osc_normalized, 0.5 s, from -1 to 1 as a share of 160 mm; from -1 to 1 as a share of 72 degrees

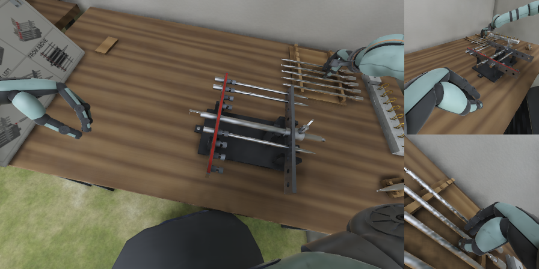R 548 -594 31, 16 -8 -98, 84 -51 18, 18, tips 13 24 104, 18 55 106, 3 54 105. L 387 129 160, -57 -39 -72, -66 75 12, 3, tips 13 -32 105, 17 -47 106, 3 -47 105. Base. Camera 212 -21 414, 43 -17 -89, -24 -97 7

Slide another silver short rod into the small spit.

[-0.007, 0.010, 0.145, -0.002, 0.080, 0.063, 0.56, 0.000, 0.000, 0.000, 0.000, 0.000, 0.000, 0.000, 0.000, 0.000, 0.000, 0.000, 0.000, 0.000, 0.000, 0.000, 0.93, 0.000, 0.000, 0.000, 0.000, 0.000, 0.000, 0.000, 0.000, 0.000, 0.000, 0.000, 0.000]
